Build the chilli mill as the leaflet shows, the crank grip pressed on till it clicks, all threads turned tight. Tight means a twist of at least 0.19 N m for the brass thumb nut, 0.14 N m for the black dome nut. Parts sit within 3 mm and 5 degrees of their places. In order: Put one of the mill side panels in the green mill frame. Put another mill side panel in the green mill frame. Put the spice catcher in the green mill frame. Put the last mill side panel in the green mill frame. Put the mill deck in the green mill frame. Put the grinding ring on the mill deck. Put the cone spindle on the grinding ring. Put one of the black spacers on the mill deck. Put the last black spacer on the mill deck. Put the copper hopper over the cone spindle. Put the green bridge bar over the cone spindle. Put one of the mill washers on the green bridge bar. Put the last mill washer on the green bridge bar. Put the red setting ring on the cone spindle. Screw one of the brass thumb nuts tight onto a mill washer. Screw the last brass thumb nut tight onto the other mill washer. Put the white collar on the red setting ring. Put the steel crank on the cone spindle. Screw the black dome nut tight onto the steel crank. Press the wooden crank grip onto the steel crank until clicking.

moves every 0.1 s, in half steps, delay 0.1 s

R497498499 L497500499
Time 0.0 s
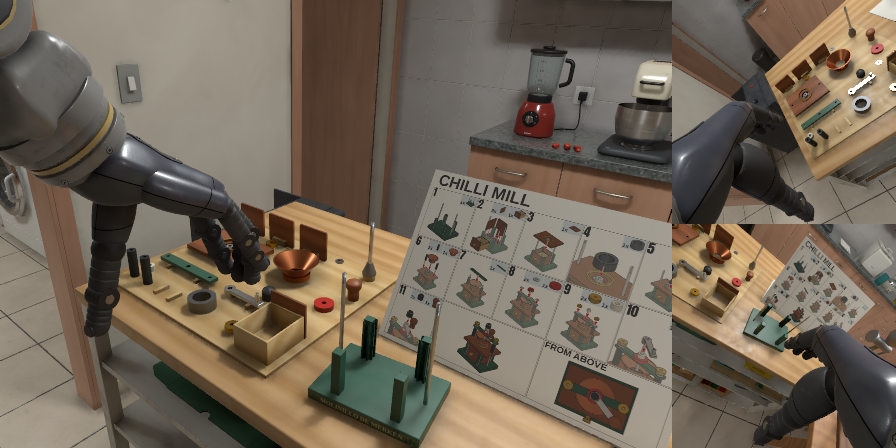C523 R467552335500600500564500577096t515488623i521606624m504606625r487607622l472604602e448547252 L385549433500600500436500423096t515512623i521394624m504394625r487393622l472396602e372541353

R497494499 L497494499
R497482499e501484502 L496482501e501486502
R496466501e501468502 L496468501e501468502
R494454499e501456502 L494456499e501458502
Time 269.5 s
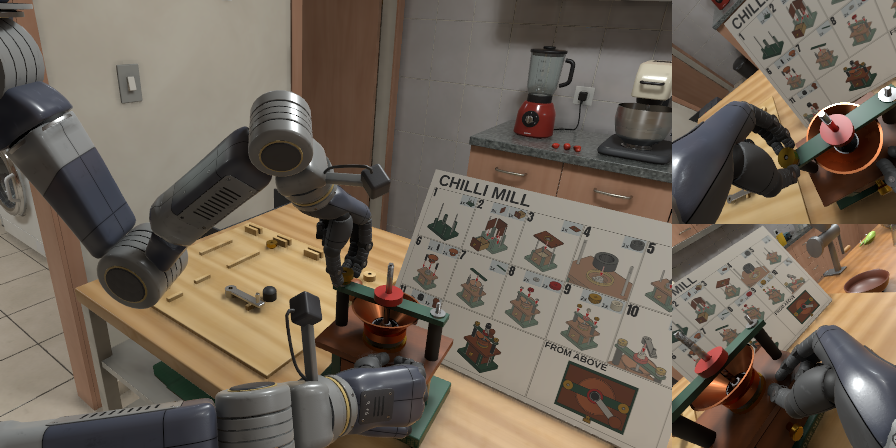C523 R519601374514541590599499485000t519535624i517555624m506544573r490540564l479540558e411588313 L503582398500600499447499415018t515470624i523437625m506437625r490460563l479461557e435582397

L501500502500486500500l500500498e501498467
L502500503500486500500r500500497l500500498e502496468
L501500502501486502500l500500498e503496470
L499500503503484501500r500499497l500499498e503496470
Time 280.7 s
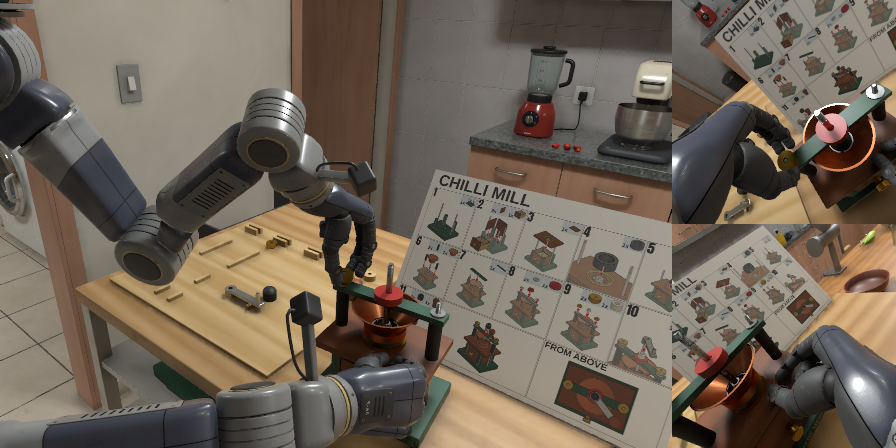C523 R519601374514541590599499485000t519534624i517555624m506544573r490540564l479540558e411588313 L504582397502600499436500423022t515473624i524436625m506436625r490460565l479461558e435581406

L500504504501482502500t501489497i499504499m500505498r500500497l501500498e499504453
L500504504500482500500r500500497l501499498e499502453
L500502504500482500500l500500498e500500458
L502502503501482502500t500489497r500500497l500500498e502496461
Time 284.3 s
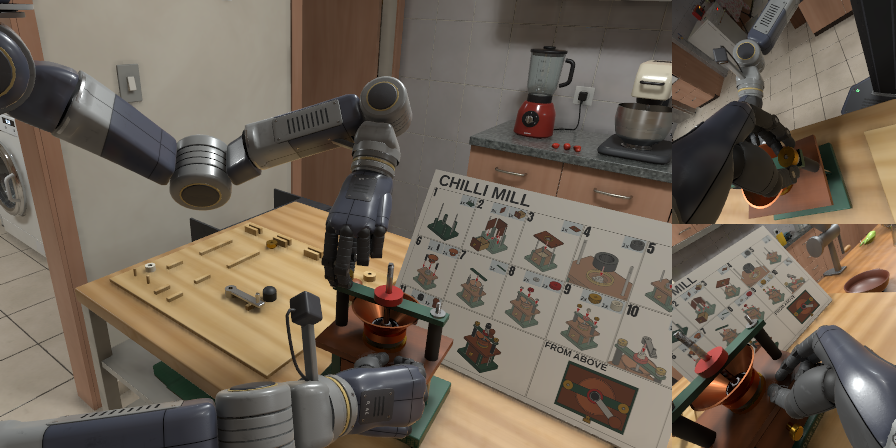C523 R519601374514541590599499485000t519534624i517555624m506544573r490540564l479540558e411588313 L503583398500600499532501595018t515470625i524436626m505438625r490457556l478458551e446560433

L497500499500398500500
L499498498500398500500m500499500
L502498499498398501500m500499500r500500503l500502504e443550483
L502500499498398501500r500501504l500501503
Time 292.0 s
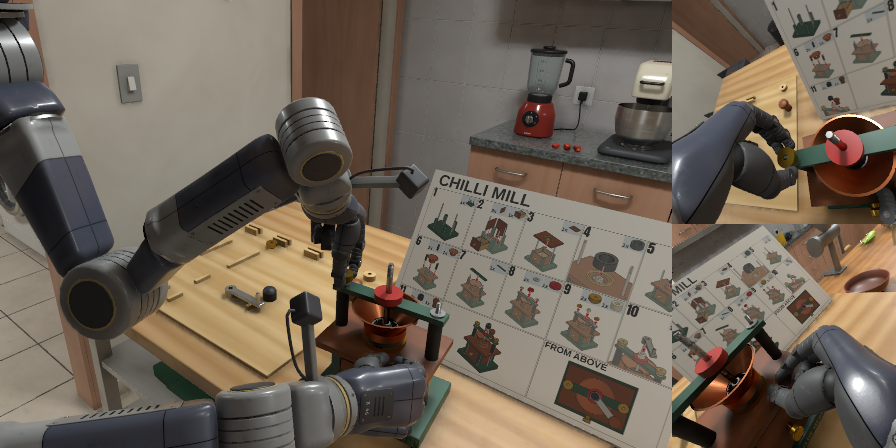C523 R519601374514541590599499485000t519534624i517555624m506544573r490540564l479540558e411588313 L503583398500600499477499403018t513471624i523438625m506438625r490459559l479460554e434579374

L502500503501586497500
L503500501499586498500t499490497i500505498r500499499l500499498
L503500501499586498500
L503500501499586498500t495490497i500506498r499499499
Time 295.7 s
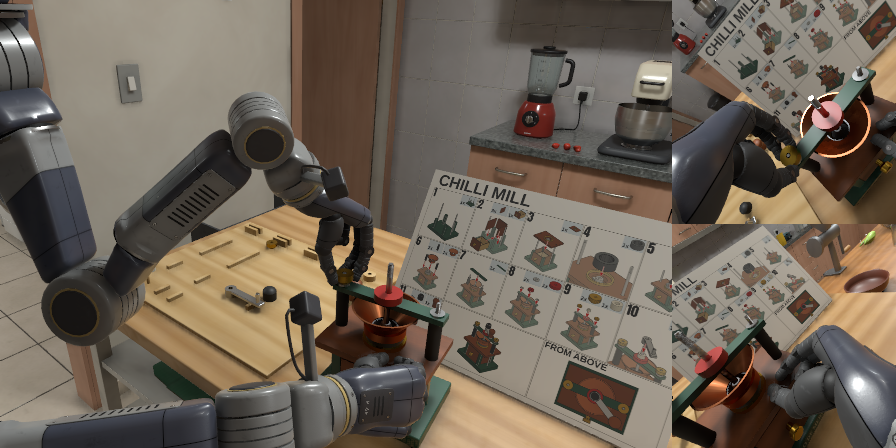C523 R519601374514541590599499485000t519535624i517555624m506544573r490540564l479540558e411588313 L503583399500600500420500441013t516469624i525438626m506444624r490460561l479461554e426585380

L502500496500546500500t503469486i496520492m499510495r500499497
L502500496500546500500r500499497l500499498
L502500496500544500500t501470487i497522492m500508496
L502500496499544498500i495522491m501504498r500499498
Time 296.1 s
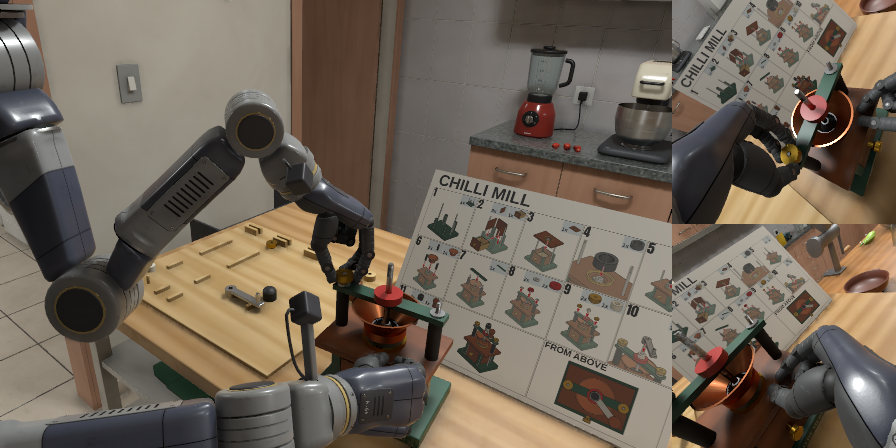C523 R519601374514541590599499485000t519535624i517555624m506544573r490540564l479540558e411588313 L503583399500600500406500466011t517468624i525437626m505447622r490459558l479461552e425586383

L501500494499546498500
L501500494500546500500i495523491m501502499r500499499l500499499
L501500494500546500500
L502500492500546500500t498471487i499525490m500501500r500498499
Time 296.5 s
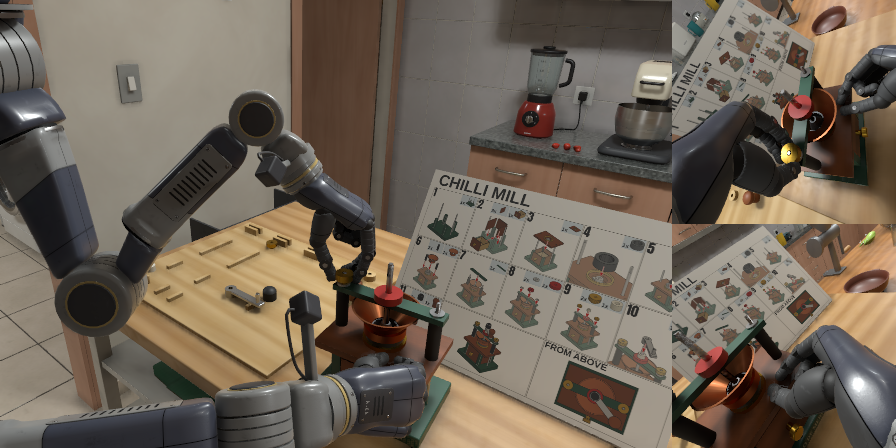C523 R519601374514541590599499485000t519535624i517555624m506544573r490540564l479540558e411588313 L503583399500600500400500502010t519467624i521435626m506449622r490458556l478459551e426587386

L501500490500546500500e521490504
L501500490498532501500t495471487m500499501l500499500
hold
L498498492501506502500m500502499
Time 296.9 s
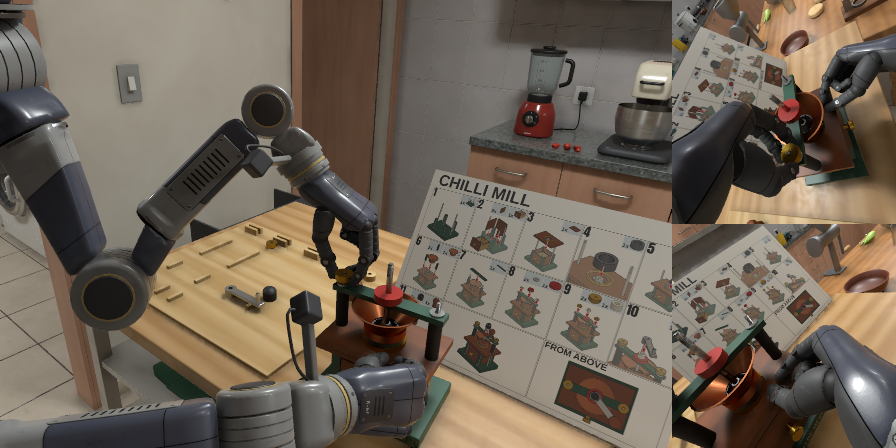C523 R519601374514541590599499485000t519534624i517555624m506544573r490540564l479540558e411588313 L503583399500600499403501526010t516467623i526436626m505448623r490457556l478458551e429585387

hold
hold
L499500498500500500500
hold
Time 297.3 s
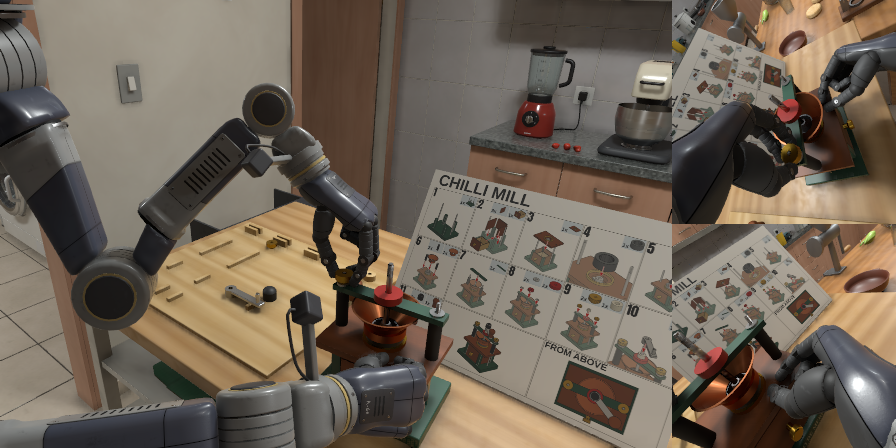C523 R519601374514541590599499485000t519534624i517555624m506544573r490540564l479540558e411588313 L503583399500600500404500527010t515467623i526436626m505448623r490457556l478458551e429585388

hold
Lm501501500
L500500500500500500500
hold
L499500498
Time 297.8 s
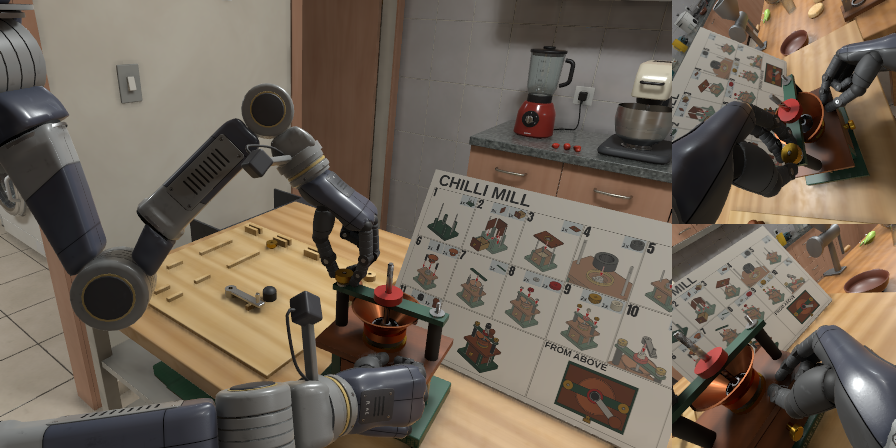C523 R519601374514541590599499485000t519534624i517555624m506544573r490540564l479540558e411588313 L503583399501600500403501526010t515467623i527436626m506447623r490457556l478458551e429585388

Lt501472487i493525489
hold
Lt500484494i498515495m500501500
Lt500499500i504504499m501500500
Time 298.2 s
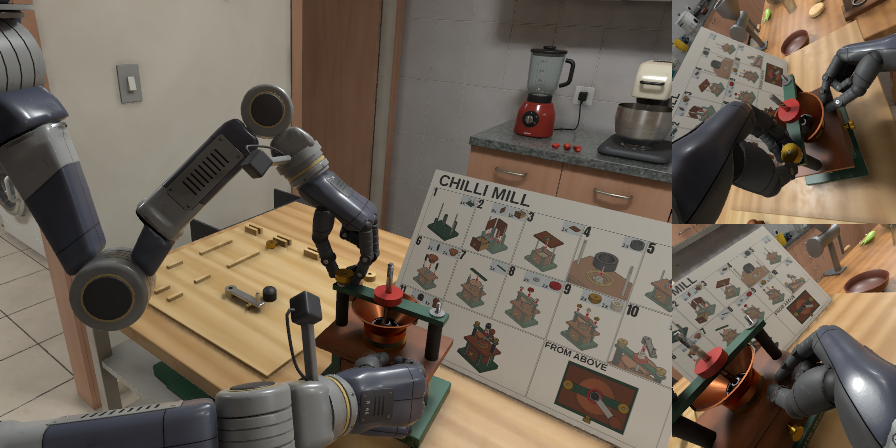C523 R519601374514541590599499485000t519534624i517555624m506544573r490540564l479540558e411588313 L503583399501600500403501526010t515466623i520435626m506447623r490457556l478458551e429585388

Lt500501500i505500500m500498500
Lt499502500i502498500m500497500
Lt499503499i502497499m500495500
Lt499507500i501495499m500488501r500501502l500501501
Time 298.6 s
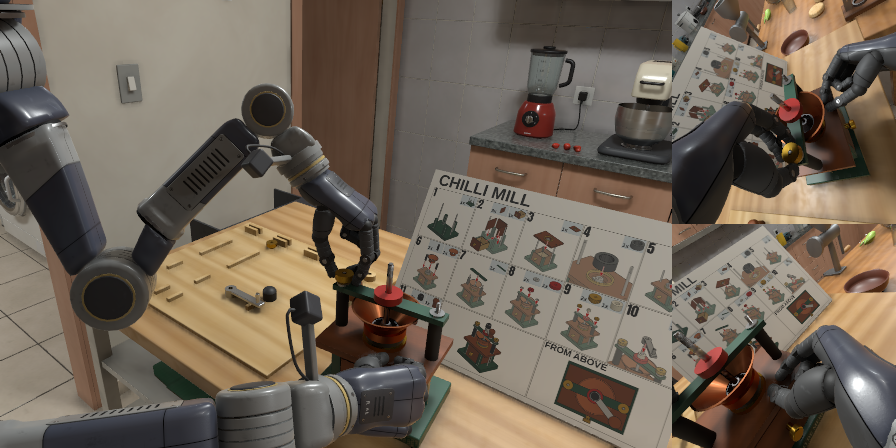C523 R519601374514541590599499485000t519534624i517555624m506544573r490540564l479540558e411588313 L503583400501600500403501526013t516469624i525434626m506447623r490457556l478458551e429585388

Lt500507500i499494499m500483502r500502504l500501503
Lt500505501i498498500m500482502r500503505l501502506
Lm500492502r500502506l501501504
Li499502500m500500501r500500504
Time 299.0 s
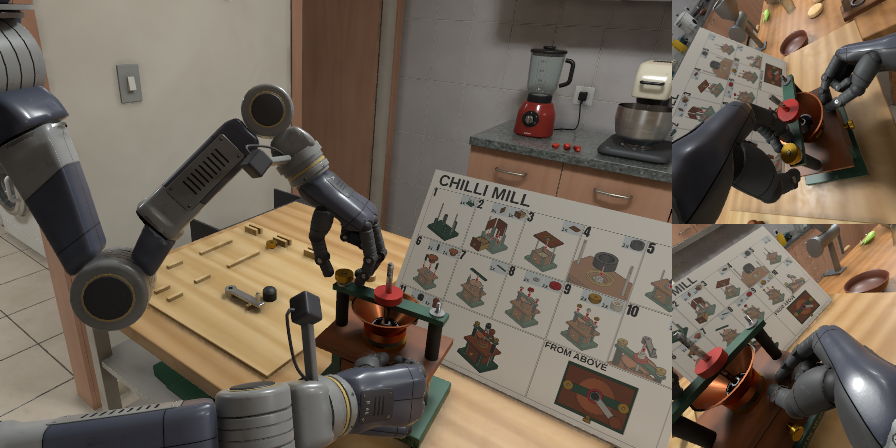C523 R519601374514541590599499485000t519534624i517555624m506544573r490540564l479540558e411588313 L503583399500600500403501526032t515476624i525428625m506430624r490459559l478459554e429585388

Lr500499504l500500502
Lr500500502
Lr500500502
Ll500500502
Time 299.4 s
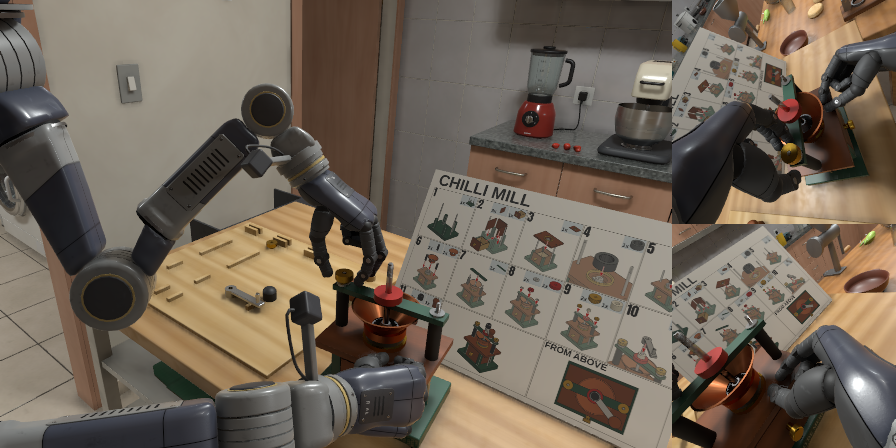C523 R519601374514541590599499485000t519534624i517555624m506544573r490540564l479540558e411588313 L503583399500600500403501526032t515476624i524430625m506430625r490459565l478460558e429585388

Lr500500501
hold
Ll501501501
L503500498500504500500
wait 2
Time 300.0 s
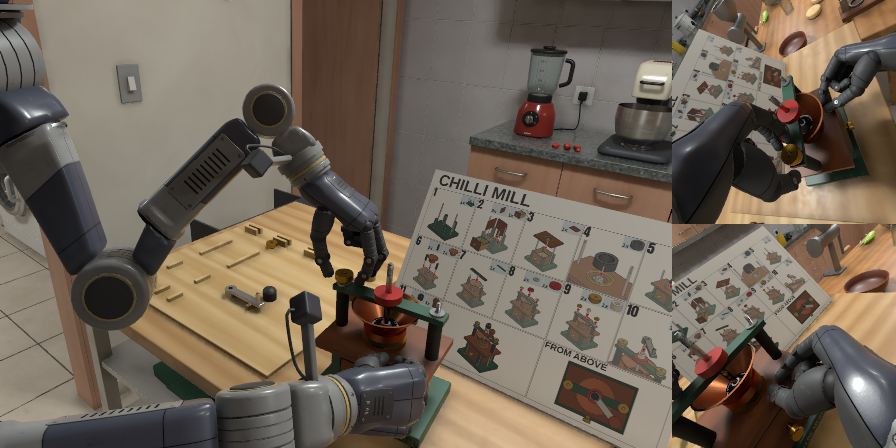C523 R519601374514541590599499485000t519534624i517555624m506544573r490540564l479540558e411588313 L504583399500600500404501528032t515476624i524430625m506430625r490459566l479461560e429585388

hold
L500500496499498503500t501498500i499501500m500501500
L498500492499494503500t501492499i499504499m500504499r500500499l500500499
L499500494501484502500t500497500i500502500m500502500r499500500
L499500498500474500500t500501500m501500500l500500501
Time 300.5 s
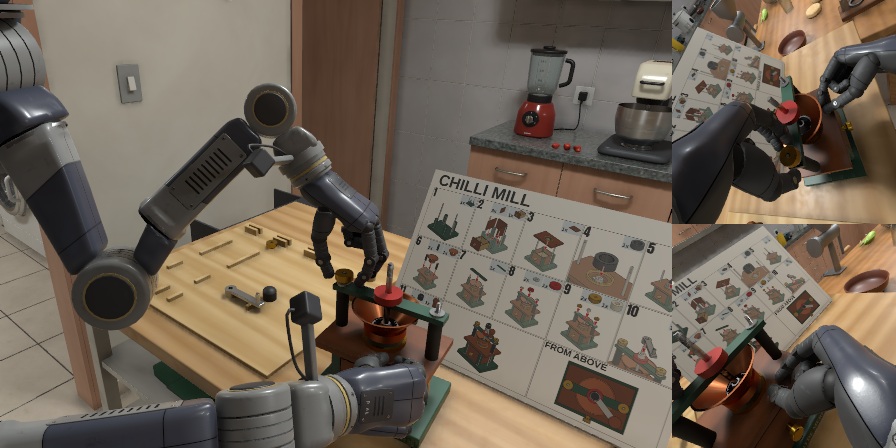C523 R519601374514541590599499485000t519534624i517555624m506544573r490540564l479540558e411588313 L504583398499600499404499527030t515475624i524430625m506430625r490460566l479461560e429585387

L500500500500468500500i500499501m500499501r500500501l500500501
L499500498500466500500i500499500m500499500
L499500498500466500500
L499500498500468500500
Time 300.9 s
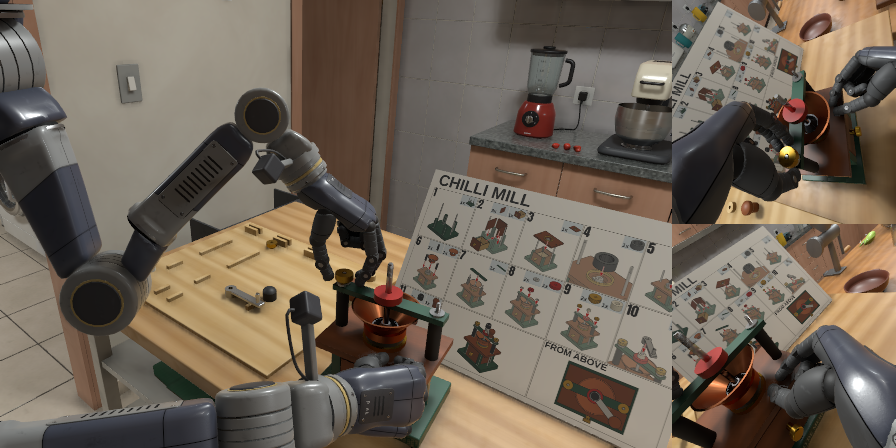C523 R519601374514541590599499485000t519534624i517555624m506544573r490540564l479540558e411588313 L503583398499600499400499503028t515475624i524431626m506431626r490460566l479461560e427586386

L501498497502468499500
L501498497503468501500
L499500498501468502500
L499500498500468500500
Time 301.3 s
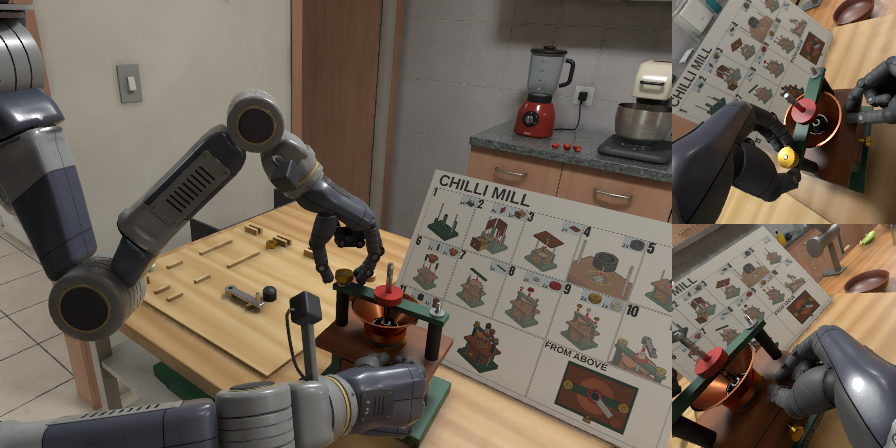C523 R519601374514541590599499485000t519534624i517555624m506544573r490540564l479540558e411588313 L503583397499600500402500478029t515475624i524431625m506431625r490460566l479461560e425586384

L500498496500468500500
L501498497500468500500
L499500498500468500500
L499500498500470500500
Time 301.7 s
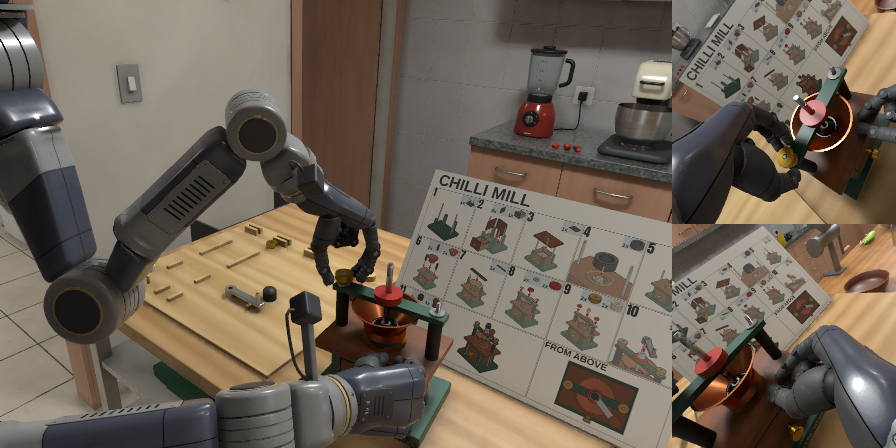C523 R519601374514541590599499485000t519534624i517555624m506544573r490540564l479540558e411588313 L503582397500600500411500454029t515475624i524431625m506431625r490460566l479461560e426586382

L499500498500482500500
L500500500
hold
Lt500497500i500504500m500504500
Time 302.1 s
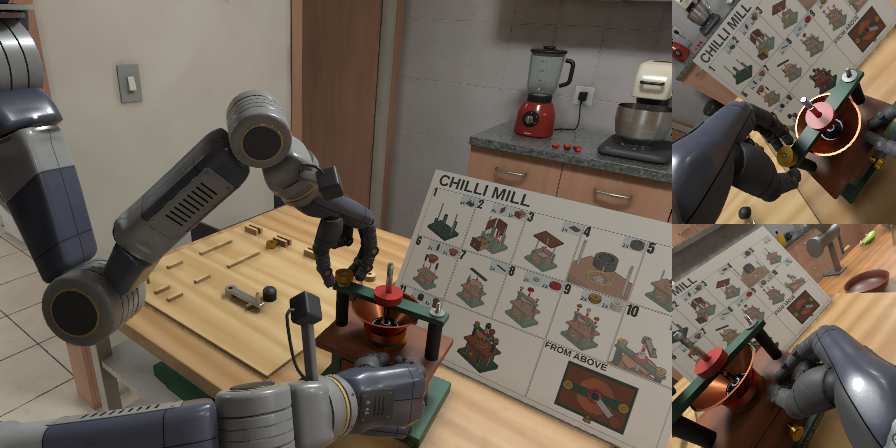C523 R519601374514541590599499485000t519534624i517555624m506544573r490540564l479540558e411588313 L503582397500600500419500442029t515475624i524431625m506431625r490460566l479461560e426585380

Lt500496500m500505500
Li500505500m500505500
Lt500497500i500505500m500499500
Lt500497500i500505500
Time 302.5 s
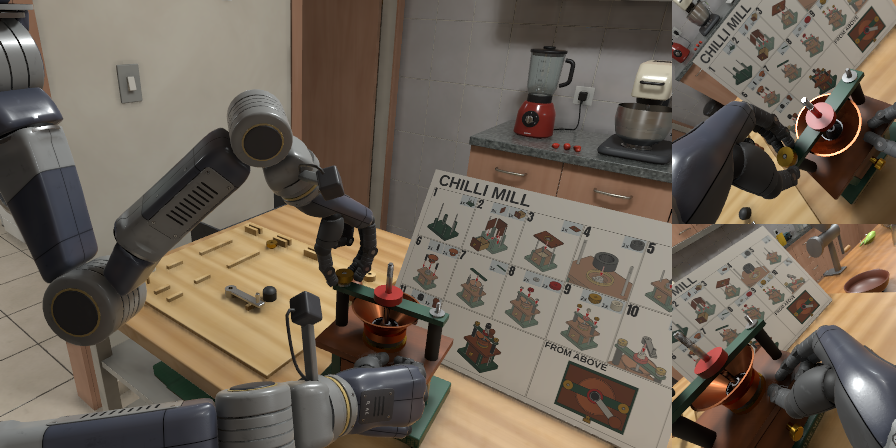C523 R519601374514541590599499485000t519534624i517555624m506544573r490540564l479540558e411588313 L503582397500600500418500442022t515471624i524435625m506434626r490460566l479461560e426585380

Lt500497501i500499500
Lt500497501
Lt500496499i499505499m500504499
Lt501485495i498513497m500510497r500500497l500500498
L500500500500498500500t502478491i498516495m499513495l501500497
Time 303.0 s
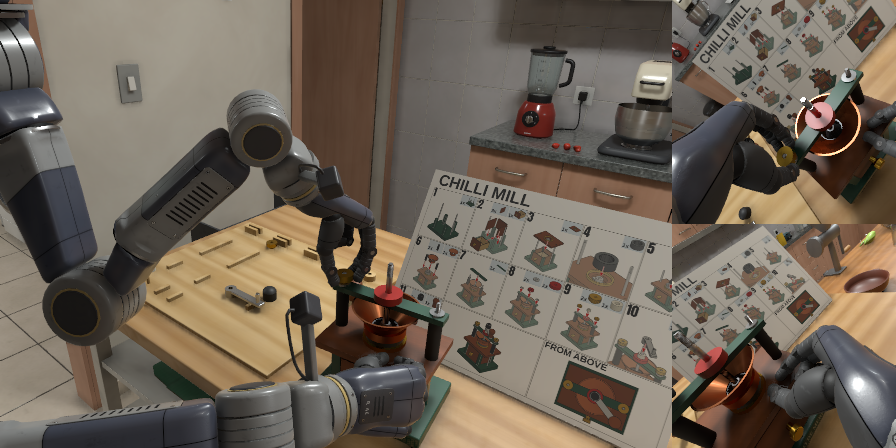C523 R519601374514541590599499485000t519534624i517555624m506544573r490540564l479540558e411588313 L503582397500600500418500442019t515468625i524436626m506433625r490460566l479461560e426585380

Lr500500497
L498500501500502500500t502478491i498514495m500512495r500500497l501499497
L498500501500506500500i497512496r500500497
L498500501500520500500r500500497l500500498
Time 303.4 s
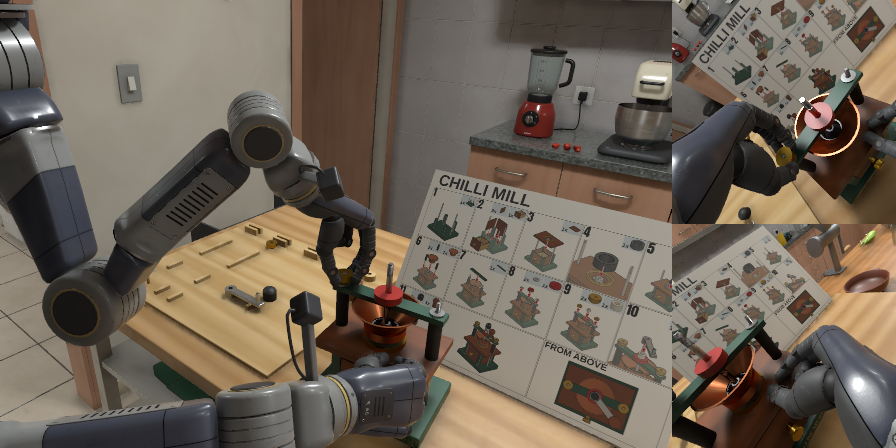C523 R519601374514541590599499485000t519534624i517555624m506544573r490540564l479540558e411588313 L503583396500600500418500442014t516467624i525440625m506434625r490460563l479461557e426585380

L498498501500534500500r500500497l500500498
L500498500500540500500l500500498
L500500500500542500500t500479492i498513496r500499497l500499498
L499500498500542500500t499477491i498514495m499512495l500499498
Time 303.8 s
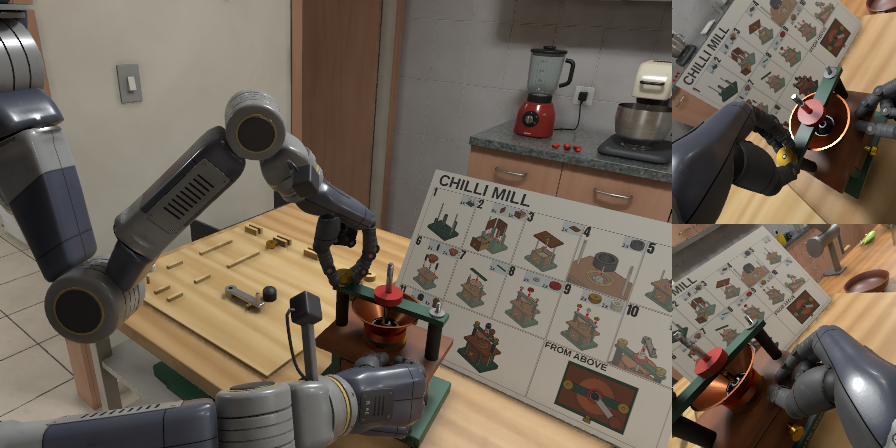C523 R519601374514541590599499485000t519534624i517555624m506544573r490540564l479540558e411588313 L503583397499600500408500461015t517467624i524439625m506435625r490460559l479460554e425586382

L500498500500540500500t498479492i498513496m499511496
L500498500498540501500t498476490i498514495m499512495r499499499l500499499
L500498500498540501500t498473488i497515494m500513494r499499499l500499499e511496503
L499498503499540498500t498470487m500515494
